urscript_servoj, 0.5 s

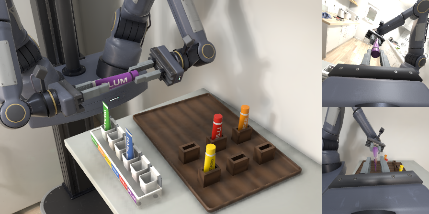R joints -8 35 -30 109 75 97 29, 427 -88 295, 0 100 1, 100 0 9, 26. L joints -23 39 -36 111 85 95 56, 427 17 295, 0 -100 0, -93 0 38, 25. Torso joints 579. Base. Camera 1215 -418 782, -70 45 -55, 55 83 -2
servoj([-0.1425, 0.6046, -0.5242, 1.8954, 1.3124, 1.7014, 0.5042]) # right
rq_move(195) # right
servoj([-0.3976, 0.6720, -0.6230, 1.9414, 1.4910, 1.6497, 0.9702]) # left
rq_move(197) # left
set_torso([0.579])
set_base([0.000, 0.000, 0.0000])

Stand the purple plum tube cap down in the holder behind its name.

rq_move(239) # right
servoj([-0.3998, 0.6690, -0.6232, 1.9446, 1.4926, 1.6465, 0.9714]) # left
rq_move(163) # left
